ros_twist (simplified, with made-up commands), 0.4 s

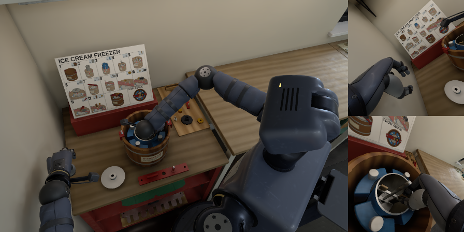R 531 -46 154, 1 -3 -100, 37 -93 4, 0, tips 16 36 125, 17 52 126, 6 45 62, -10 43 56, -22 42 51. L 590 314 296, 29 -18 -94, -80 49 -34, 32, tips 14 -24 124, 24 -70 125, 6 -71 125, -10 -40 66, -21 -39 60. Base. Camera 105 395 1063, 36 -51 -78, -77 -64 6

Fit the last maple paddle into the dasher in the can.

right_twist: {linear: {x: 0.000, y: 0.000, z: -0.005}, angular: {x: 0.00, y: 0.00, z: 0.00}}
right_gripper: {position: 0.000}
right_thumb: {thumb_x: 0.000, thumb_y: 0.000, thumb_z: 0.000}
right_index: {index_x: 0.000, index_y: 0.000, index_z: 0.000}
right_middle: {middle_x: 0.000, middle_y: 0.000, middle_z: 0.000}
right_ring: {ring_x: 0.000, ring_y: 0.000, ring_z: 0.000}
right_little: {little_x: 0.000, little_y: 0.000, little_z: 0.000}
left_twist: {linear: {x: 0.000, y: 0.000, z: 0.000}, angular: {x: 0.00, y: 0.00, z: 0.00}}
left_gripper: {position: 0.032}
left_thumb: {thumb_x: 0.000, thumb_y: 0.000, thumb_z: 0.000}
left_index: {index_x: 0.000, index_y: 0.000, index_z: 0.000}
left_middle: {middle_x: 0.000, middle_y: 0.000, middle_z: 0.000}
left_ring: {ring_x: 0.000, ring_y: 0.000, ring_z: 0.000}
left_little: {little_x: 0.000, little_y: 0.000, little_z: 0.000}
cmd_vel: {linear: {x: 0.000, y: 0.000}, angular: {z: 0.000}}
